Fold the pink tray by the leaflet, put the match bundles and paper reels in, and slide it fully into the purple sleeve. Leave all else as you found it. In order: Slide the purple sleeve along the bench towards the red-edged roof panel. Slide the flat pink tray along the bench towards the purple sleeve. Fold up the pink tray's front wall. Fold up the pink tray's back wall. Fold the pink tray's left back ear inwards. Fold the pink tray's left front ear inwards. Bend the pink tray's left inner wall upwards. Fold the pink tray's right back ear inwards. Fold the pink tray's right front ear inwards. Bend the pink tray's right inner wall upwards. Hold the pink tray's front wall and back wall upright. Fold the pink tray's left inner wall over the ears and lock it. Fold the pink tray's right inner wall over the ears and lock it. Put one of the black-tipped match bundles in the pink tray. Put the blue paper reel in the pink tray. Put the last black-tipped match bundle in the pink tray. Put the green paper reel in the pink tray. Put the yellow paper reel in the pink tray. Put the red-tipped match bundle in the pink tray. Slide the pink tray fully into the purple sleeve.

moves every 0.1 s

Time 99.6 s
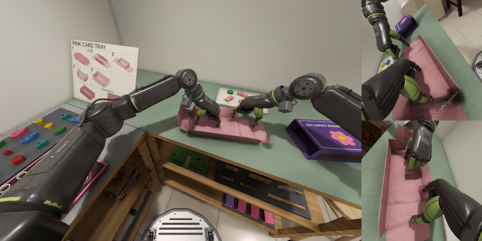C545 R566592340500600500426501567052t515501624i515591625m506543575r490540567l479539560e626561265 L529598340500600501402500519055t515500625i515405626m506456574r490460566l478461559e442563312 E500545

R496500506 Lt500488500i501510501m500500497r500500497l501500497
Lt501485501i501513502
Ri499501500 Lt500486500i501512501m500500497r500500497l501500497
Lt500488501m500500497r500500497l501500498
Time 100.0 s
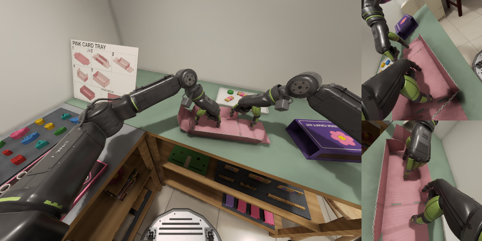C545 R566592342500600500426501567052t515501624i515592625m506543575r490540567l479539560e625561267 L529598340500600501402499519052t515498625i514405626m506456571r490460563l479461556e442563312 E500545

Lt500491501i501509501m500500497l500500498
L497517500t500494501i501508501m500500497r500500497l500500498
R499500502 Lt500497500i501505500m500500497l500499498
R500501503 Lt500499500i501503500r500499498
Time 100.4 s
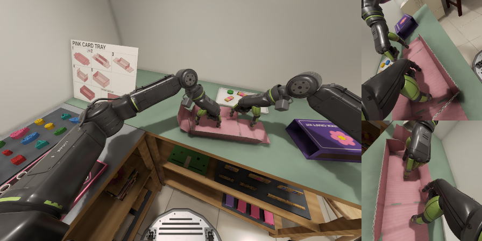C545 R566592342500600500426500567052t515501624i515592625m506543575r490540567l479539560e625561267 L529598340499600501402499519050t515497625i514406626m506456567r490460560l479461554e442563312 E500545

Lt500501500i501502501m500500499r499498500l500499500
Li501502501m500500502r499499501l500500501
Lt500502500m500500503r500500502l500500502
R499500501i501500500 Lm500500504r500500503l500501503
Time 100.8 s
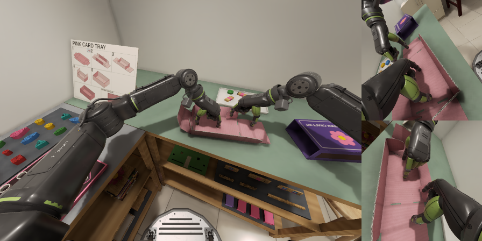C545 R566592342500600500426500567052t515501624i515592625m506543575r490540567l479539560e625562267 L529598340499600501402499519051t515497625i514406626m506456568r490459560l478460554e442563312 E500545

Li501501500m500500503r500500503
Lt500503500m500500503l501501502
R500497499 Lr500500502l501500502
R503490494 Li501500500
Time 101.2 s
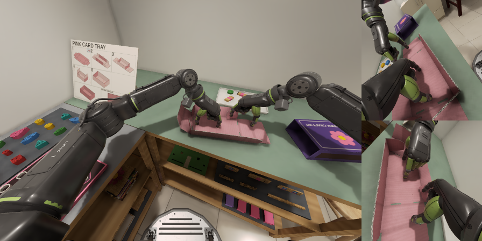C545 R566592342500600500426500567052t515501624i516592626m506543575r490540567l479539560e625561267 L529598339499600501402499519051t515497625i514406625m506456572r490459563l479461557e442563312 E500545

R507483490 Lm500500501
R510479489 Lr500500501
R511481485499497500500 Lm500500501
R512489476498492498500
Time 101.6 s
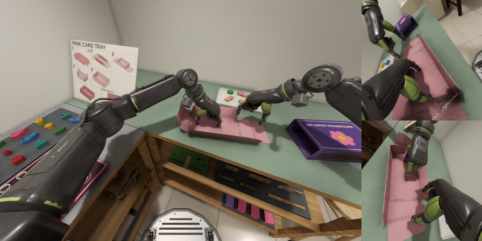C545 R570584336500600500425500566052t515501624i516592625m506543575r490540567l479539560e627559262 L529598340499600501402499519051t515497625i514406625m506456573r490459565l479461558e442563312 E500545

R513497465498488497500
R515500457497484496500
R517501455497483495500
R517503455497482495500
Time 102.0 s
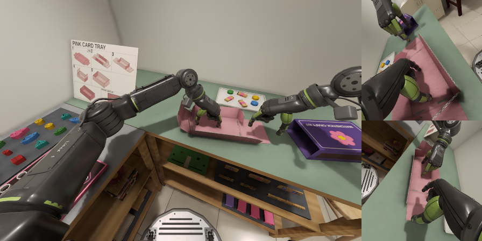C545 R577583318506600498412507548052t515501624i516592625m506543575r490540567l479539560e631556249 L529598340499600501402499519051t515497625i514406625m506456573r490459565l479461558e442563312 E500545

R513509463497485496500
R507521478498491498500
R504524498
R505515518i499503500
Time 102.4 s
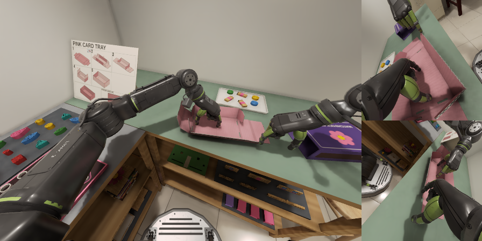C545 R581589308510600497406510534048t515501624i518584626m506543575r490540567l479539560e633553239 L529598340499600502402499519051t514497625i513406625m506456573r490459565l479461558e442563313 E500545

R505508533i497509499
R501506535i497514499
R496503530i498507499
R491499525i500501500e493504528 L497517500
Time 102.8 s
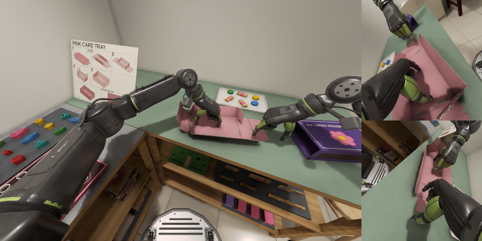C545 R582591320510599496407510534053t515501624i515594625m506543575r490540567l479539560e631558250 L529598340499600501402499519054t516500625i514405625m506456573r490459565l479461558e442563312 E500545

R485499522i500498500
R480499518500500500500
R477500512
R476500506
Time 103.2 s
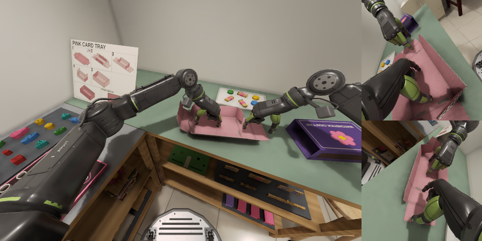C545 R574591327510599496407511534052t515501624i515593625m506543575r490540567l479539560e628559261 L529598340499600501402499519054t516500625i514405625m506456573r490459565l479461558e442563312 E500545

R477500501
R480500496
R484500494
R488500493
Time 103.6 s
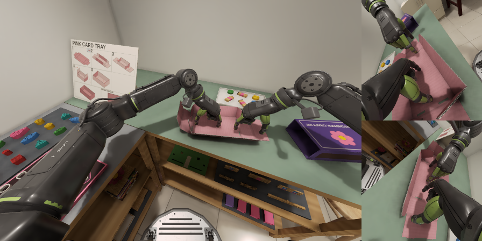C545 R566591326510599496407511534052t515501624i515592625m506543575r490540567l479539560e627560264 L529598340499600501402499519054t516500625i514405625m506456573r490459565l479461558e442563312 E500545

R491500495
R496500498
hold
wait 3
R500499501
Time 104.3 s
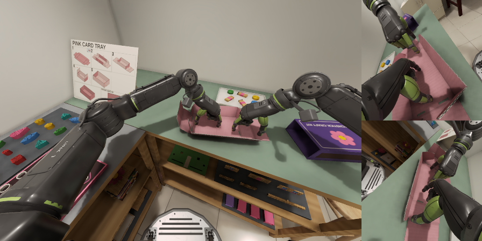C545 R564591324510599496407511534052t515501624i515592625m506543575r490540567l479539560e627560264 L529598340499600501402499519055t516500625i514405625m506456573r490459565l479461558e442563312 E500545

R504493505
R509486508
R512480509
R514478508t500503500i500497500
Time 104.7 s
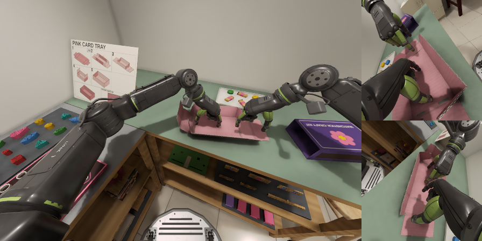C545 R567586326510599496407511534052t515501624i515592625m506543575r490540567l479539560e626559265 L529598340499600501402499519055t516500625i514405625m506456573r490459565l479461558e442563312 E500545

R517488508500500502500t500505501i500494501m500500499r500500499l500500499
R520499510501500503500t500502500i500497498
R522504511501500504500t500503496i500498496
R521505510502500504500t500506499i500495500
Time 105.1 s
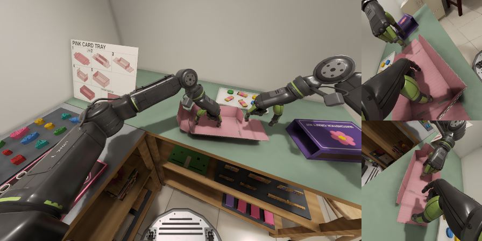C545 R576583330506600497406506534046t515505624i515587624m506543574r491540566l478539559e627559263 L529598340499600501402499519055t516500625i514405625m506456573r490459565l479461558e442563312 E500545

R519509509502500504500t500499500i500499497m500500501l500500501
R517512508501500503500t500501495i500497492
R514516507501500503500t500501492i500499492
R511519506502500504500t500503492i500498492
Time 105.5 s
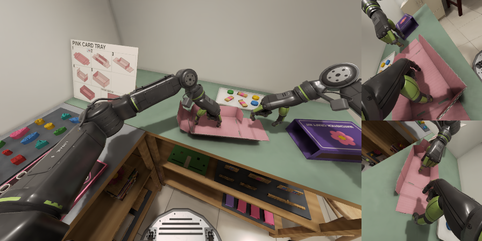C545 R583588333500600500406500534040t515508619i515583617m506543575r491540566l478539560e628560260 L529598340499600501402499519055t516500625i514405625m506456573r490459565l479461558e442563312 E500545

R508521504501500504500t500505491i500498495
R506521503t500505499i500495499m500500499l501500499
R503519502501500501500t500502497i500499498l501500500
R500516502t500501498
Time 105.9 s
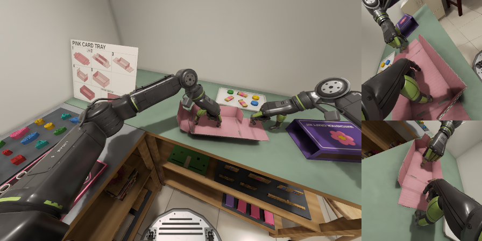C545 R586598335495600502406495534033t515513614i515579613m506544574r491540566l479539560e629562257 L529598340499600501402499519055t516500625i514405625m506456573r490459565l479461558e442563312 E500545

R499509501500500500500
R499503501t500500498m500500501
hold
hold
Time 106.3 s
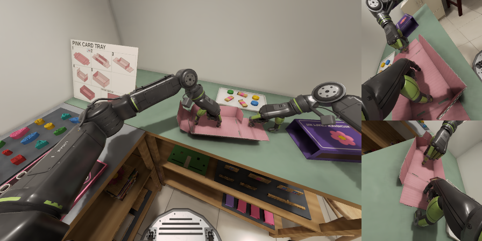C545 R586600335495600502406495534034t515513610i515581611m506543575r491540566l479539560e629563257 L529598340499600501402499519055t516500625i514405625m506456573r490459565l479461558e442563312 E500545

R499489501499500499500t500498502i500502502e500494502
R499477501499500498500t500496505i500504506
R499467500499499497500t500497505
R498464496498499496500t500498504i500503506
